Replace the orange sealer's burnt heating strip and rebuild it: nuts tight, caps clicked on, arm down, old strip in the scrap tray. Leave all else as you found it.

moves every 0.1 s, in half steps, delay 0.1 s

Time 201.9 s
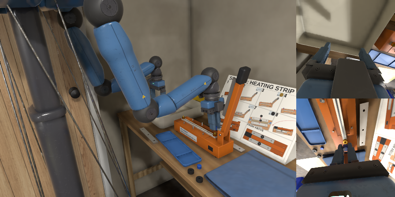C519 R565614457508598485588501548017e492572429 L507609544500600500553500415094e435572517

R500522500
R500518500
R500516500
R500512500
R500512500
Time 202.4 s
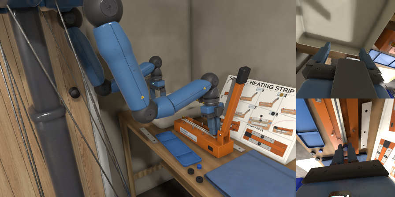C519 R565618457508598485588500548017e491572428 L507609544500600500553500415094e435572517

hold
hold
R500510500
R500508500
R500504500
R500500500
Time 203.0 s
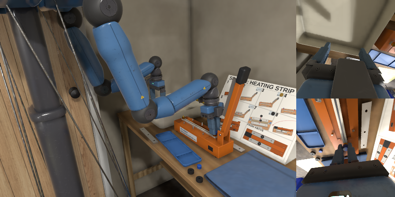C519 R565618457508598484588500548017e491572428 L507609544500600500553500415094e435572517

R500498500
R500496500
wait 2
R500498500
R500500500500500500515
R500500500500500500511
hold
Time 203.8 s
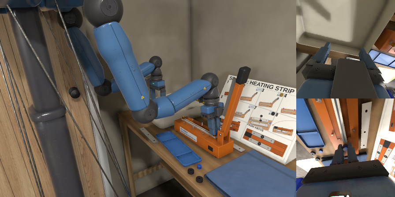C519 R565618457508598485588500548017e491573428 L507609544500600500553500415094e435572517

hold
hold
hold
R500498500
R500492500
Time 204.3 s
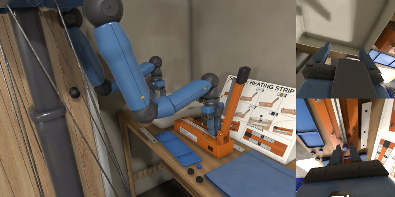C519 R566619457508598485588500548028e491572428 L507609544500600500553500415094e435572517

R498484501
R496482500
R490482496503500501500
R469482489509500505500
R448484478514500507500
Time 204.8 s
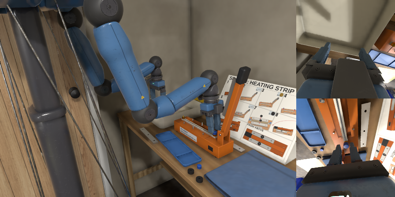C519 R565615456508599486588500548028e491573428 L507609544500600500553500415094e435572517

R436502459513500505500
R435522442509500505500
R444540428507500506500
R457552421506500504500
R465556419506500504500
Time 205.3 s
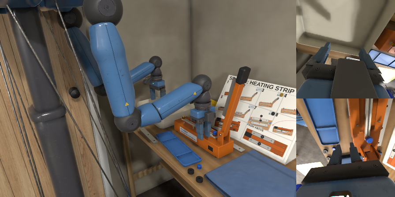C519 R549618444502600496588500548028e475576419 L507609544500600500553500415094e435572517

R468552427
R475540445503500501500
R483526464503500501500
R491512482
hold
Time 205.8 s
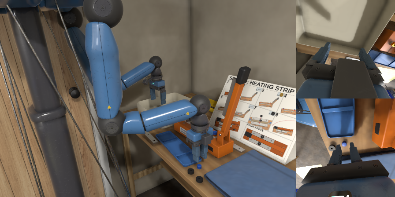C519 R542630427500600500588500548028e463576416 L507609544500600500553500415094e435572517

hold
hold
R502508499
R500520500
R500532500
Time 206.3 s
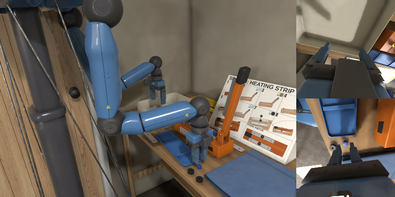C519 R541631426500600500588500548028e462576416 L507609544500600500553500415094e435572517

R500536500
R500528500
R500516500
hold
hold
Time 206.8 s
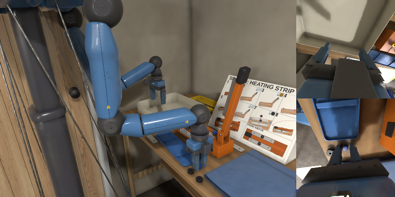C519 R541639426500600500588500548028e462576416 L507609544500600500553500415094e435572517

R500500500500500500472
R500500500
hold
hold
hold
hold
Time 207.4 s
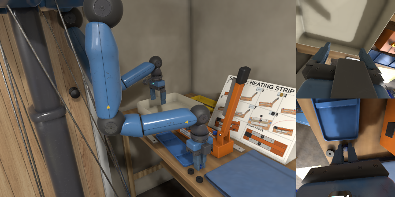C519 R541639426500600500588500548017e462576416 L507609544500600500553500415094e435572517

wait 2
R500494500
R500488500
R500482500
R499478503
R499466513
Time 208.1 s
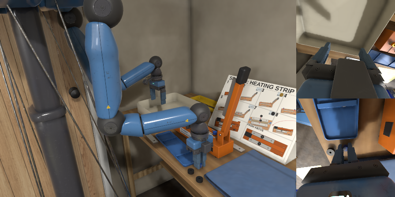C519 R542636426500600500588500548017e462576416 L507609544500600500553500415094e435572517

R499454529
R498450553
R497452572
R498452585
R498452590
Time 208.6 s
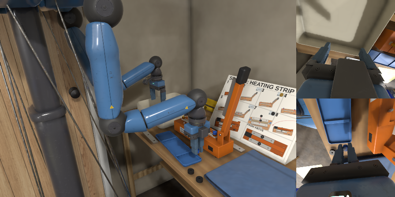C519 R541625437500600500588500548017e465576415 L507609544500600500553500415094e435572517

R497454592
R497458592
R496466597
R495478599
R496486601
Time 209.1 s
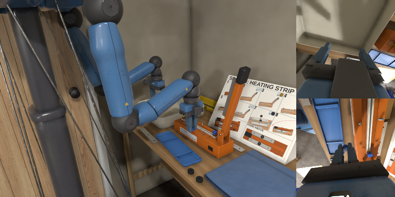C519 R540613462500600500588500548017e475576421 L507609544500600500553500415094e435572517

R497492603
R497494603
R497494603
R497494598
R499494591
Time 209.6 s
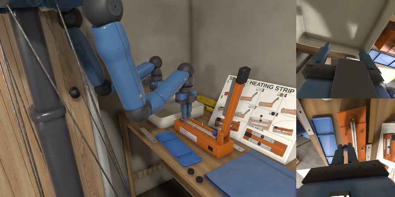C519 R539611490500600499588500548017e486573434 L507609544500600500553500415094e435572517

R498496570
R499498544
R499498520
hold
hold
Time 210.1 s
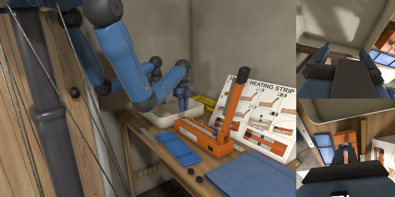C519 R539610506500600500588500548017e491569445 L507609544500600500553500415094e435572517

hold
hold
R500508500
R499516498
R499524498
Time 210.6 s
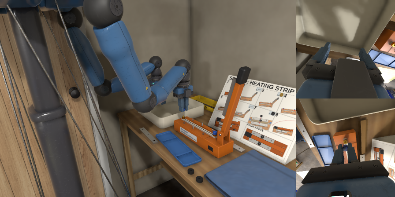C519 R539611506500600500588500548017e491569445 L507609544500600500553500415094e435572517

R500530500
R497528499
R498524501
R500520500
R500516500
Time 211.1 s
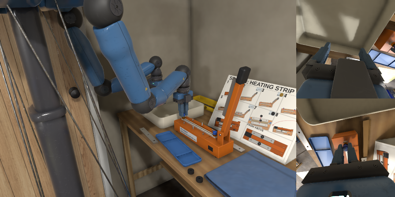C519 R538618506500600500588500548017e490569444 L507609544500600500553500415094e435572517

R499512498
R499514498
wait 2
R500510500
R500508500
R500504500
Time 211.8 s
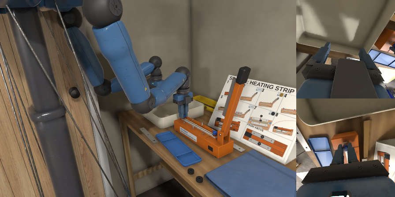C519 R538619506500600500588500548017e490569443 L507609543500600500553500415094e435572517

R500500500
R500498500
R500496500
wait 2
R500498500
R500500500500500500515
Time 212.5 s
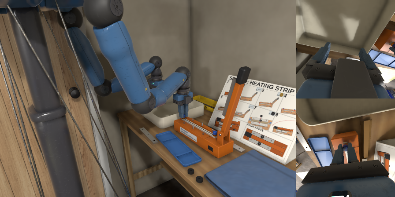C519 R538619506500600500588500548017e490569443 L507609544500600500553500415094e435572517

R500500500500500500511
hold
hold
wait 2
R499498498
R499492498
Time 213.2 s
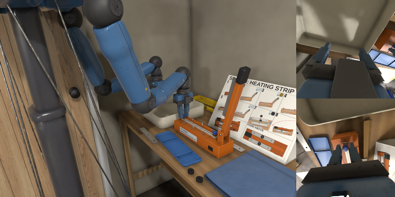C519 R538619506500600500588500548028e490569443 L507609544500600500553500415094e435572517

R500486500
R503482501
R507482501
R522482502
R543482504
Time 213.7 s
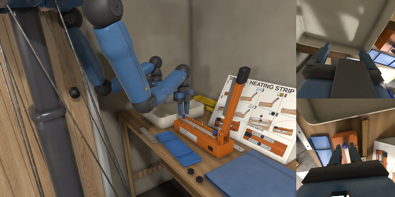C519 R539615506500600500588500548028e491569444 L507609544500600500553500415094e435572517

R564488508
R577496509
R573508509
R561522507
R541544505
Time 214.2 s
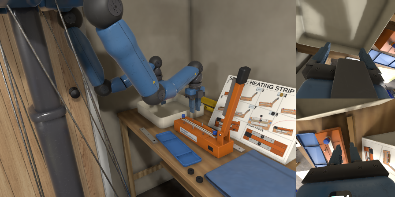C519 R556614508499600500588501548028e501563451 L507609544500600500553500415094e435572517

R520558502
R507552501
R503534501
R500516500
hold
